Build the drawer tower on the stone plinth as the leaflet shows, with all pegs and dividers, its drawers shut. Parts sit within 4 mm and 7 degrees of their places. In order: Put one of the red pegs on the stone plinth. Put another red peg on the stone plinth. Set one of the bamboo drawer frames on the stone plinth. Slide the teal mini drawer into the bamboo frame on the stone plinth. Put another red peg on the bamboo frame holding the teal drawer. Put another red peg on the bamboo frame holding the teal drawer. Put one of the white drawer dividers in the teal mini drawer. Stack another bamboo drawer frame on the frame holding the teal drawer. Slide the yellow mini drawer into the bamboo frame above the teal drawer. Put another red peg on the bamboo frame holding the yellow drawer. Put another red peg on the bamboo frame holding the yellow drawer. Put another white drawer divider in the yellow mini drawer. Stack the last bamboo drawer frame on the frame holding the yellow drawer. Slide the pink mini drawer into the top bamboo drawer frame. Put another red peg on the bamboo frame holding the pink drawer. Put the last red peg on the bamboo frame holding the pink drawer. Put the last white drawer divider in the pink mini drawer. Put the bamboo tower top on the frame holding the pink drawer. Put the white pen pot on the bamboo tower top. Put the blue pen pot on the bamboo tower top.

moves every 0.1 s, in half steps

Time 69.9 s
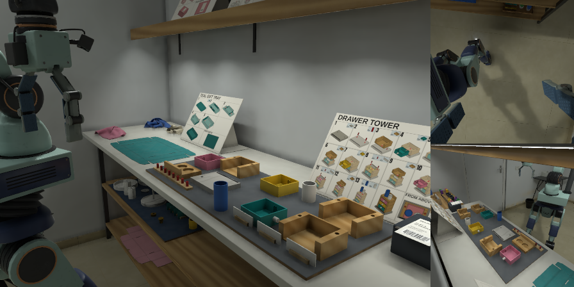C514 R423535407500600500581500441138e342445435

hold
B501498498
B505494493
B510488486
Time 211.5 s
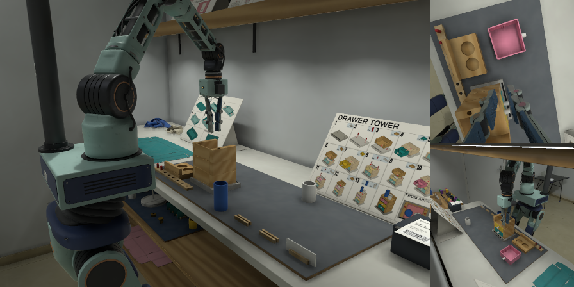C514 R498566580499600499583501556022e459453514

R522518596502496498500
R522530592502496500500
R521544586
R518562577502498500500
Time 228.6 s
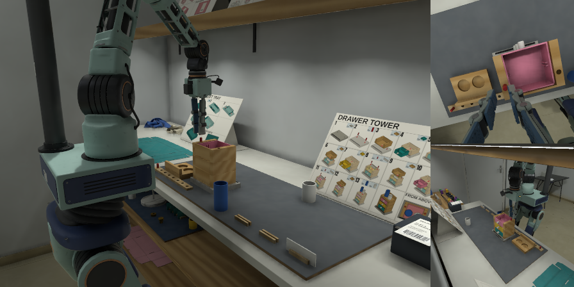C514 R483563563500600500554500416025e442443503

R438510547
R427530556
R426542558
R428548558502500500500
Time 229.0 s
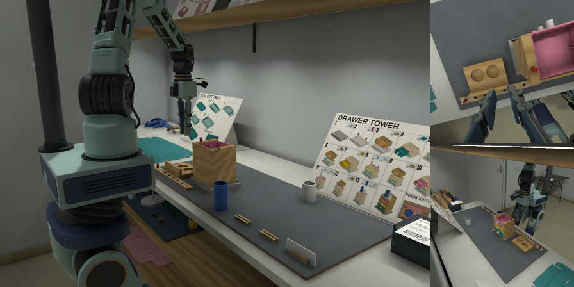C514 R468569574500600499554499416025e437446510

R429552556e469532547
R431552553
R431554553
R431556553
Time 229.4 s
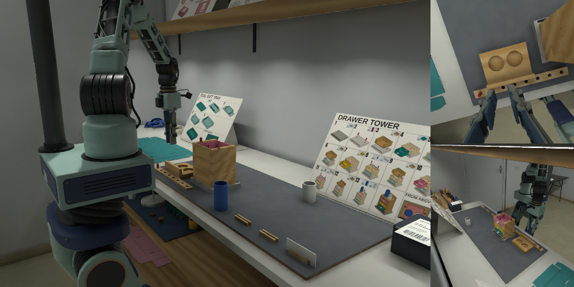C514 R453580586500600499554499416025e431454521

R433556551
R438556547
R452550537
R472540521
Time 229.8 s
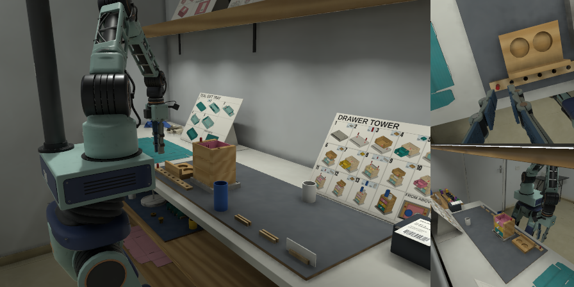C514 R439592595500600499554499416025e425465531

R489530509
R498516502
R500506500
hold
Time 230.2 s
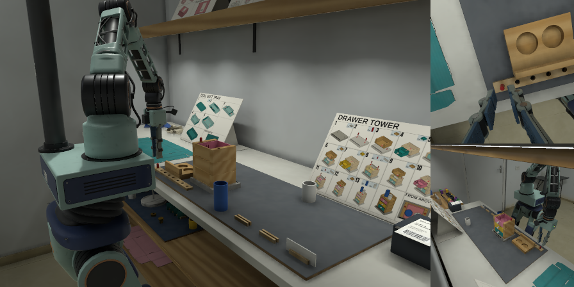C514 R438597597500600500554500416025e424467533

hold
R500510500
R500524500
R500538502
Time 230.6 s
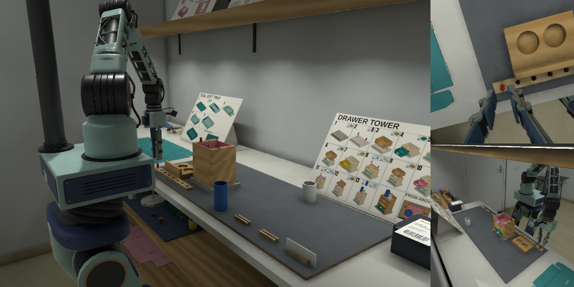C514 R438599597500600500554500416025e425469534

R500544502
R500540500
R500528500
R500512500
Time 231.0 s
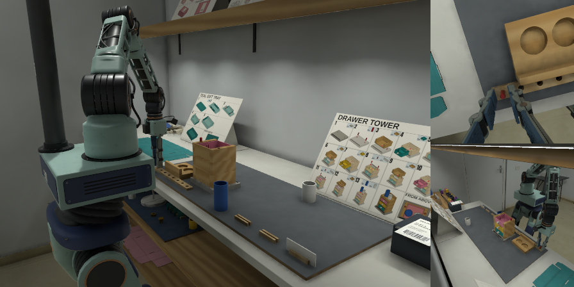C514 R438607597500600500554500416025e425473537

hold
hold
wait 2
R500500500500500500488
hold
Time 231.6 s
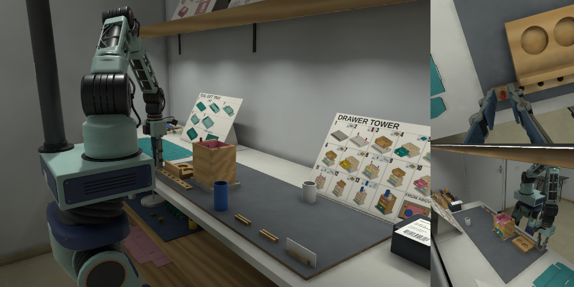C514 R438608597500600500554500416022e425474538

hold
hold
R500500500500500500487
hold
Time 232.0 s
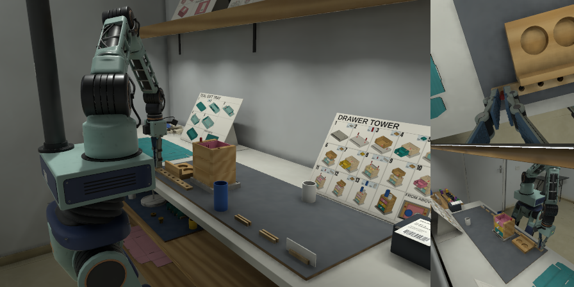C514 R438608597500600500554500416009e425474538

hold
hold
hold
hold
R500482500
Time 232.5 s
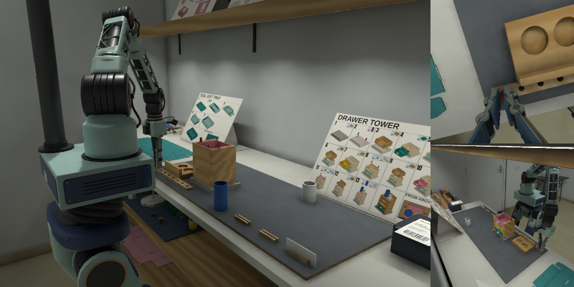C514 R438607597500600500554500416009e425474538

R500460498
R504434496
R511416489
R524404477
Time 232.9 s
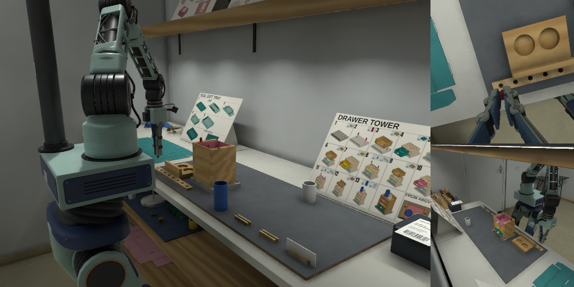C514 R439592595500600501554500416009e425465531

R537410464
R550420455
R561432444e521450446
R570446435e523454447
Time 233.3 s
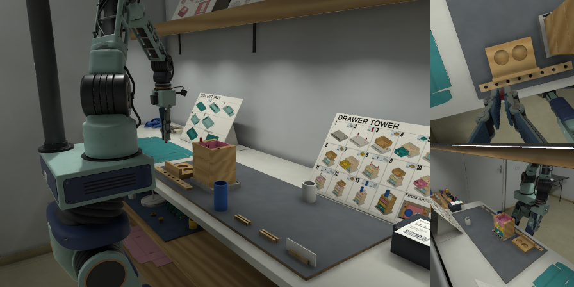C514 R451575584500600501554501416009e430452519

R571458432e527462451
R575466430e529468451
R577468428e527472451
R579468428
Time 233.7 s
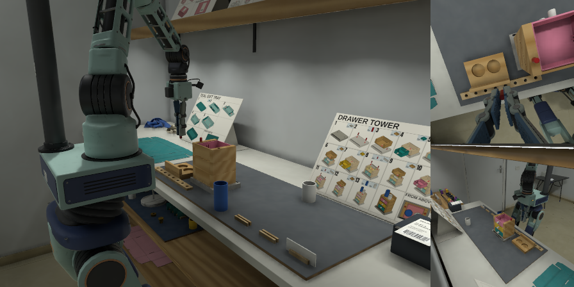C514 R468567569500600501554501416009e436444507

R575470430
R575470430
R577470426
R577472426
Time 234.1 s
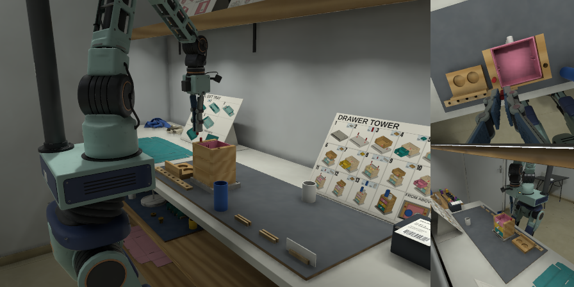C514 R483561555500600501554501416009e441439496

R579474428
R573484430
R568494437
R546512457
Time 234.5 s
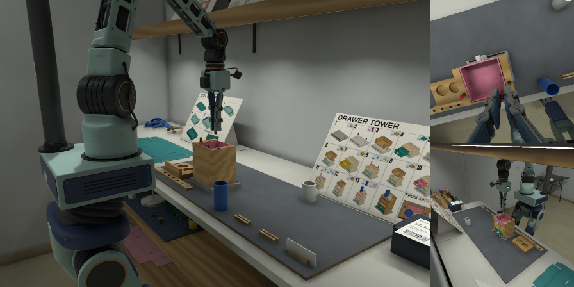C514 R500557539500600501554501416009e446438490

R526526477
R511528491
R502518498
R498508500
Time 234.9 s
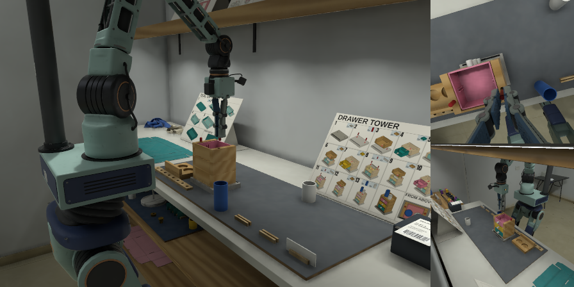C514 R502562537500600500554500416009e448439492

hold
hold
hold
R496512498500498500500
R494526497
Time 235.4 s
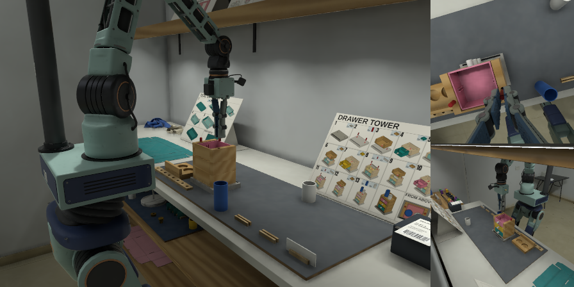C514 R502563537500600500554500416009e448439493

R496528498
R498526500
R500522500
R500518500
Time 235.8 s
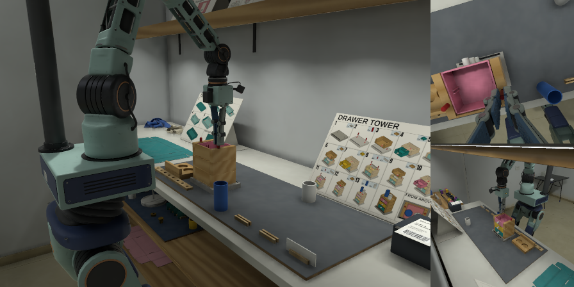C514 R501569536500600500554500416009e450440496

R500516500
R500514500
R500508500
hold
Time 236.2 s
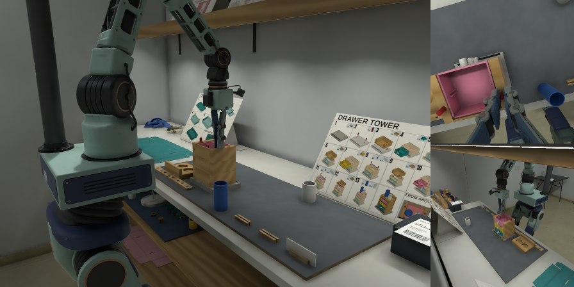C514 R501572536500600500554500416009e450441497

hold
R500502500500500500513
Re497502508
hold
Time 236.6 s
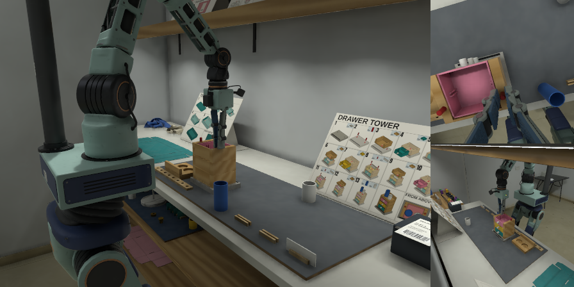C514 R501572536500600501554500416020e450441498

hold
R500502500
hold
hold
hold
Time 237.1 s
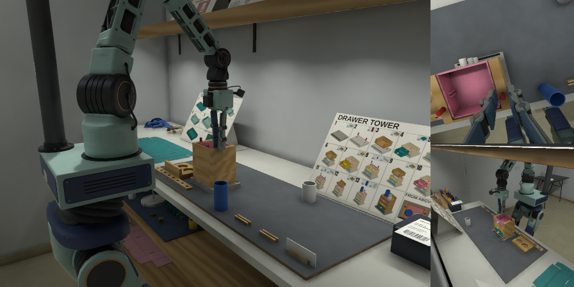C514 R501572536500600500554500416022e450441498

R500480500
R502460496500498500500
R506456483500492500500
R515462466498486500500
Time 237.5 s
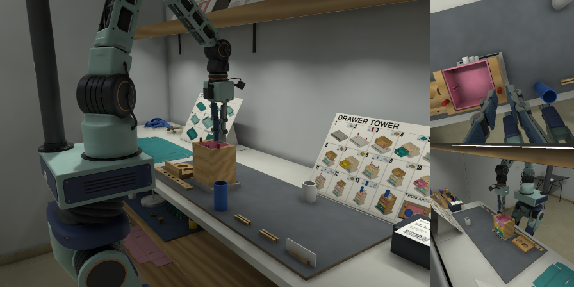C514 R502564534500600500558500419022e448439493

R528482437498474500500
R535502414500466502500
R540516403500462502500
R540524403498460500500
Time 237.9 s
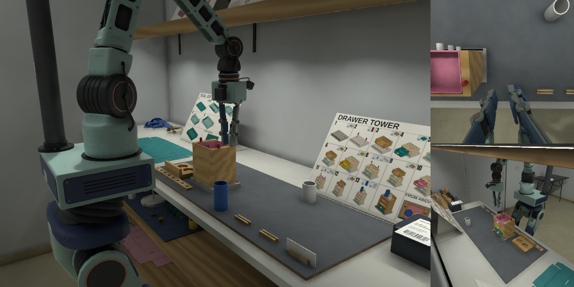C514 R510565515499600501577501436022e451437486

R540530403498458498500
R539530406498460498500
R540530403498460500500
R541530405498460500500
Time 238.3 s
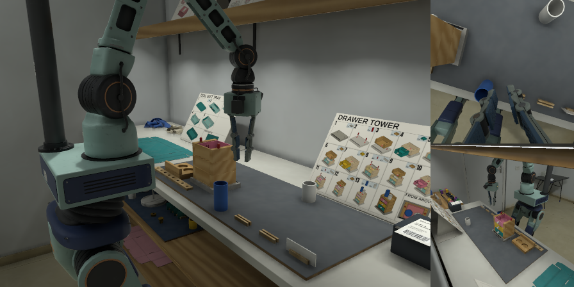C514 R519572494499600500593501462022e458438482

R541532405500460498500
R540532403500460498500
R538530404498460500500
R540530403498460500500e552520479
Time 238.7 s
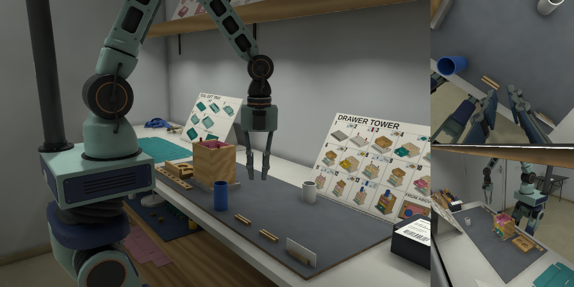C514 R528579474499600501600501492022e470441478

R540530403498460498500
R540530403498460498500
R540530403498458498500
R540530403500460498500
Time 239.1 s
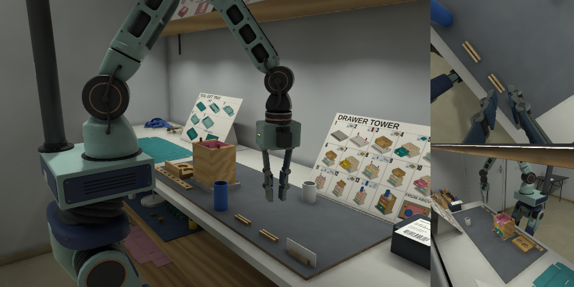C514 R537586452500600500597500522022e482447469

R540532403500460498500
R539534408498462500500
R534536416498464500500
R529536431500470498500
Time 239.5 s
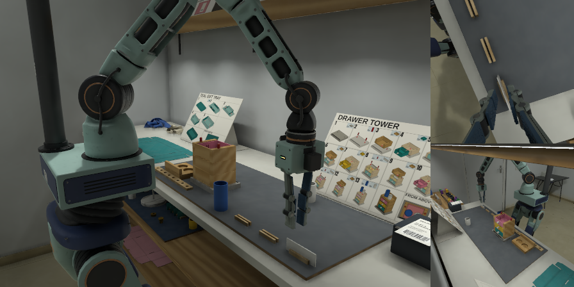C514 R545593433499600500588501548022e493455456

R518534458500482498500
R506530483
R502516498
hold
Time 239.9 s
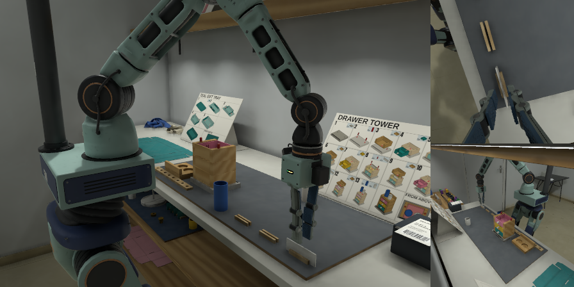C514 R547598429499600500585500553022e497459451

hold
hold
R498510502500498500500e507506507
R498522504
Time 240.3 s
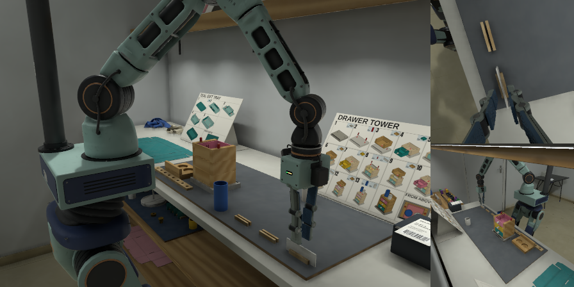C514 R547600430500600500584500554022e497460452

R498532504
R498534502
R498532500
R500522500
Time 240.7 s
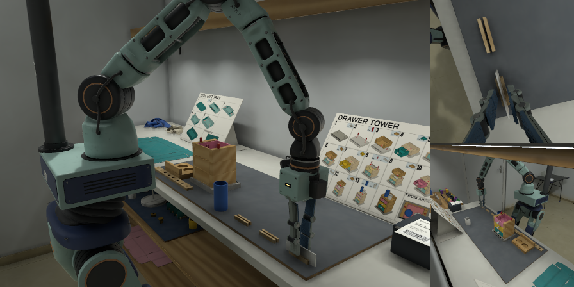C514 R546607430499600500584500554022e501464451

R500512500
hold
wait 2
R500500500500500500478
hold
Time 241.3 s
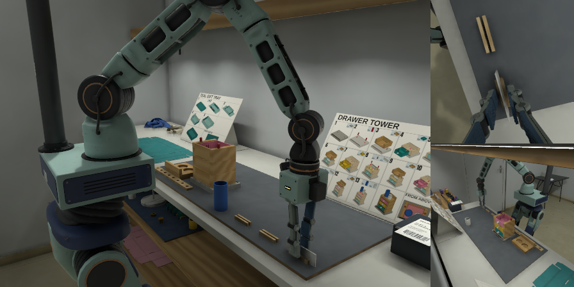C514 R546608430500600500584500554021e501465451

hold
hold
hold
hold
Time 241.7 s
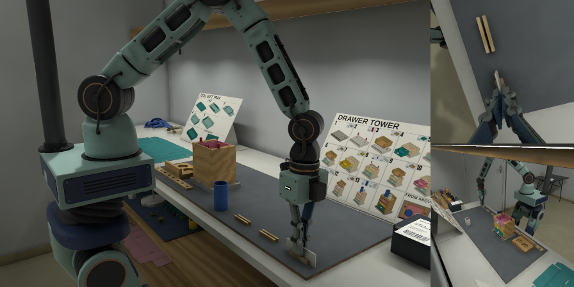C514 R546608430500600500584500554002e501465451

hold
hold
R500482500
R498462502
R492450517
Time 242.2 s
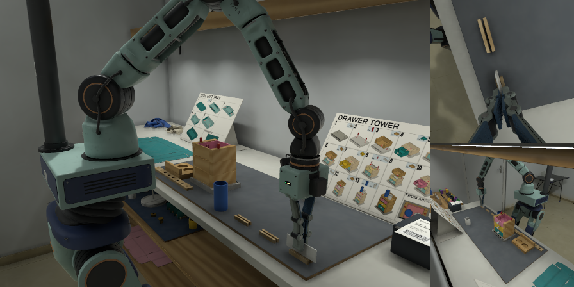C514 R546604430500600500584500554002e499462451

R486448538
R476450565
R466452584
R463456592500498500500
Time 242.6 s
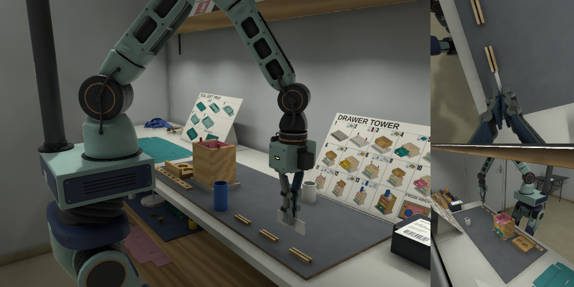C514 R542594440500600500584500554002e490452459

R462458596
R462460596e447466552
R462462598
R462462598
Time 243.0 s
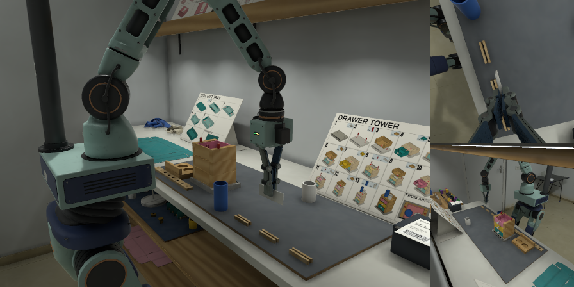C514 R533583464501600500584500554002e477444470

R463462594
R464462596
R462464596
R464464596
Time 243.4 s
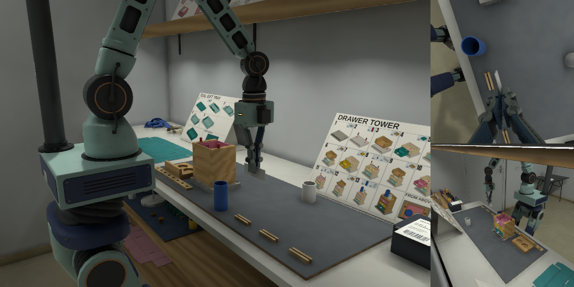C514 R524575485501600499584500554002e466439476

R462462598
R462462596
R463462594
R464462596
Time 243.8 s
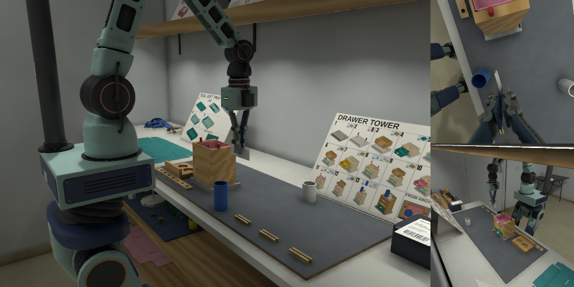C514 R516566506500600499584500554002e457437478

R462462598
R464464596
R462464596
R462468596
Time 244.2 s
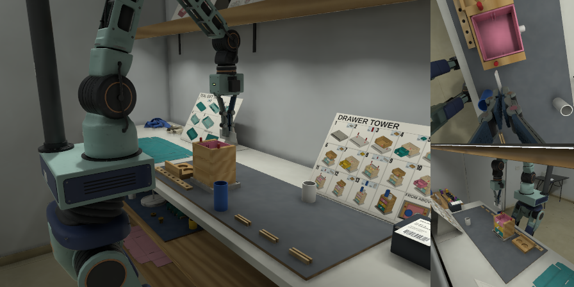C514 R507558528500600499584500554002e453437482

R462474598
R463492594
R468512582502500500500
R480534556e506516540
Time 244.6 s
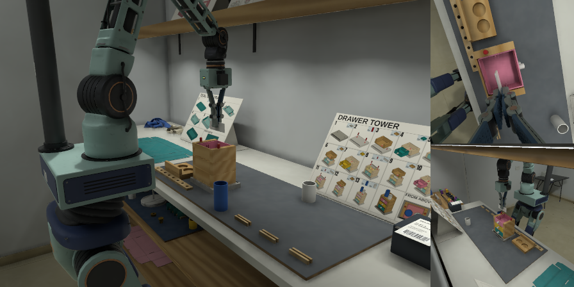C514 R499556548500600499584501554002e453439490

R491546529e508514535
R497538508
R500522500
hold
